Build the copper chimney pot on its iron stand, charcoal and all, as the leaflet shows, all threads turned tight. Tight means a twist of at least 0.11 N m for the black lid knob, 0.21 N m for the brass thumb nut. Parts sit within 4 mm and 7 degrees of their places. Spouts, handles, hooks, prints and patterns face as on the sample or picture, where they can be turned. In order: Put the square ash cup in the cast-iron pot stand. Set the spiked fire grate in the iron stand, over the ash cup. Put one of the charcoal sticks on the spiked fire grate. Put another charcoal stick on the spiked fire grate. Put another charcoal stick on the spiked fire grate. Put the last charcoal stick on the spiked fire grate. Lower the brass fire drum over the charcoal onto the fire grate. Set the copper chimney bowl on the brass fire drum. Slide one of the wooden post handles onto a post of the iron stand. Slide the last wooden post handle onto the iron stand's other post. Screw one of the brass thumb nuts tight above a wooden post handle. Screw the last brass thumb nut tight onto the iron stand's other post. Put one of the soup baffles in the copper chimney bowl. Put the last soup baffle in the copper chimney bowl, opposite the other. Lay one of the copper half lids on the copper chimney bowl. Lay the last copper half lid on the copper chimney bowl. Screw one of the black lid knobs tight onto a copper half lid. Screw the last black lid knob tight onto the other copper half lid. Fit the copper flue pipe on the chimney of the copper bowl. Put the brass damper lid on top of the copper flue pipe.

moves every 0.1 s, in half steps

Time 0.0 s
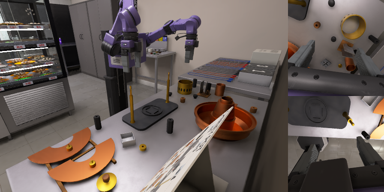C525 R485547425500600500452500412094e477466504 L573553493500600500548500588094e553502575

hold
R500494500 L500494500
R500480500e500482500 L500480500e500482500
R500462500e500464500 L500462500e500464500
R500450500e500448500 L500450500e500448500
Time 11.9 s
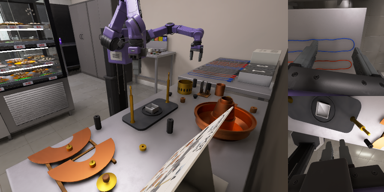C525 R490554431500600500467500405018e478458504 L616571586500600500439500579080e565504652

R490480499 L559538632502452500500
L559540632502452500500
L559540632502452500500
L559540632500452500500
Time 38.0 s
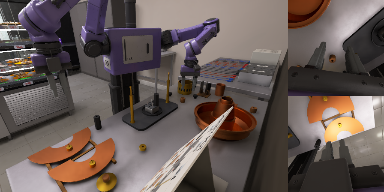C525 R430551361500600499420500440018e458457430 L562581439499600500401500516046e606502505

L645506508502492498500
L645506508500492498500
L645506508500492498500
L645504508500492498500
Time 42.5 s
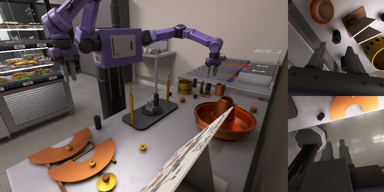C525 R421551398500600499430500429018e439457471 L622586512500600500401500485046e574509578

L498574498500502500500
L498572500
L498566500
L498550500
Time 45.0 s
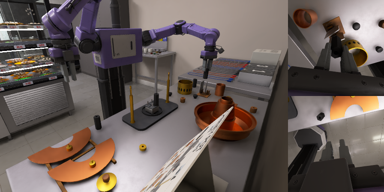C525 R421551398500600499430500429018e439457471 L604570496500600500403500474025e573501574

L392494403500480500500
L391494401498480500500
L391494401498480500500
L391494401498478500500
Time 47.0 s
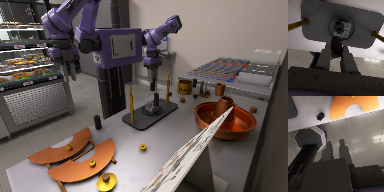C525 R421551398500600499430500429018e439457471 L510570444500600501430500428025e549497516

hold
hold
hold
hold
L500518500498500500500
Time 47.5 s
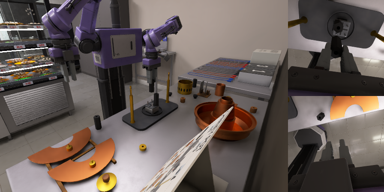C525 R421551398500600499430500429018e439457471 L509571444500600500430500428025e548498516

L500536500
L500552500
L500554500
L500546500
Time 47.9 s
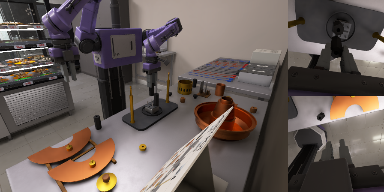C525 R421551398500600499430500429018e439457471 L509578444500600500430499428025e549501515

L500536500
L500528500
L500526500
L500532500500500498500
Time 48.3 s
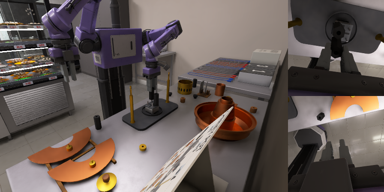C525 R421551398500600499430500429018e439457471 L509583444500600499430499428025e549504514

L500538500
L500536500
L500528500
hold
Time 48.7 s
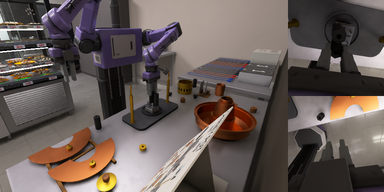C525 R421551398500600499430500429018e439457471 L509589443500600500430500428025e549507513

hold
L500502500
hold
hold
L500502500500500500510
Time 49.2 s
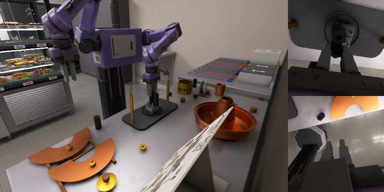C525 R421551398500600499430500429018e439457471 L509589443500600499430500428025e549507512

L500502500500500500505
L500496502
L500474504
L505450514
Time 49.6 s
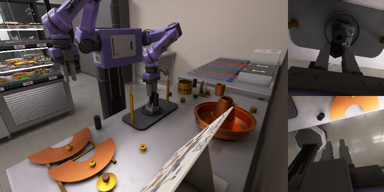C525 R421551398500600499430500429018e439457471 L509589444500600500430500428030e549507513

L518444547500506500500
L533452584500510500500
L546474617500514500500
L551490632500516500516
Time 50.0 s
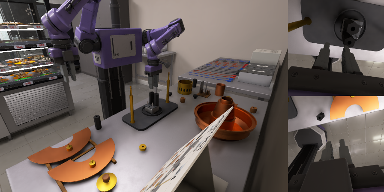C525 R421551398500600500430500429018e439457470 L513581454501600499428500431030e556501522

L554502640500516500500
L554506640502516500500
L563508635502516500500
L575508628502518500500
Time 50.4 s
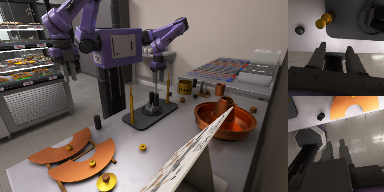C525 R421551398500600500430500429018e438457470 L522581476501600498422500438046e567498542

L592510615502518500500
L607510604502518500500
L616512593502518500500
L620512588502518500500
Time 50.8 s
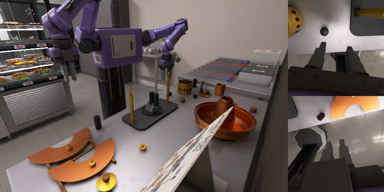C525 R421551398500600499430500429018e438457470 L539583493500600498416499446046e573500565

L622512586502518500500
L624512588502518500500
L624512588502518500500
L624512588502518500500
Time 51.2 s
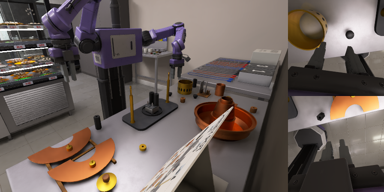C525 R421551398500600499430500429018e439457470 L558585507500600498411499455046e571505587

L624512586502518498500
L624512586502518498500
L624512586504518498500
L624512588504518500500
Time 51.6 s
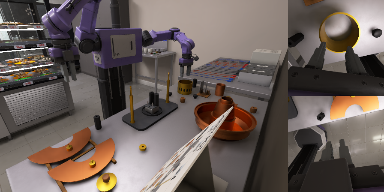C525 R421551398500600499430500429018e439457470 L578586520500600498407499464046e567515603

L624514588502518500500
L620514586502516500500
L602512574502514500500
L581508560502510498500
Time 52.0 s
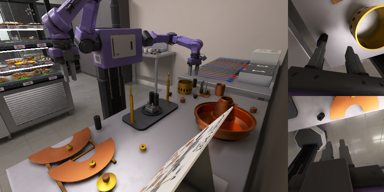C525 R421551398500600499430500429018e439457470 L597588533499600499404499473046e562524609

L551504536502508498500
L528502520502504498500
hold
hold
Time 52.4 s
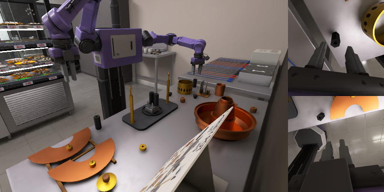C525 R421551398500600499430500429018e439457470 L604589538500600499403500476046e562525610

hold
hold
L500518498
L500534498
L500550498500498500500
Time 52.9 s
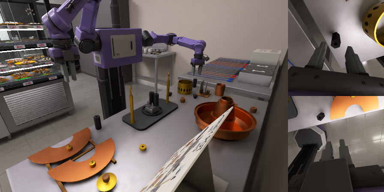C525 R421551398500600499430500429018e439457471 L604591538500600500403500476046e562524610

L500554500
L500552500
L500548500
L500536500
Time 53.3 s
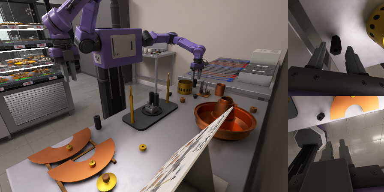C525 R421551398500600499430500429018e439457471 L604599538500600500403500475046e564522608

L500526500
hold
hold
hold
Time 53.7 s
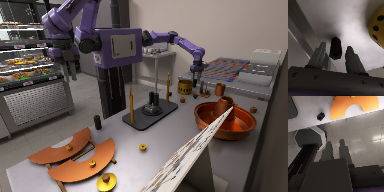C525 R421551398500600499430500429018e439457471 L604603538500600500403500475046e564521607

hold
L500500500500500500460
L500500500500500500460
L500500500500500500464
hold
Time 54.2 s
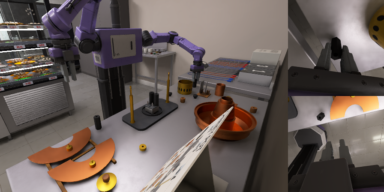C525 R421551398500600499430500429018e439457471 L604603538500600500403500475025e564521607

L496486498
L494460495
L481428486500502500500
L461406471500506500500
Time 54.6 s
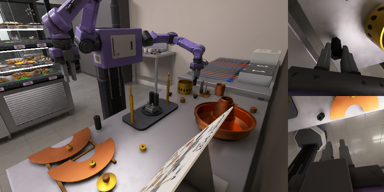C525 R421551398500600499430500429018e439457471 L602596536500600499403500476025e563523608

L440396459500508500500
L423400446502510500500
L411412439502510502500
L402428430500512502500
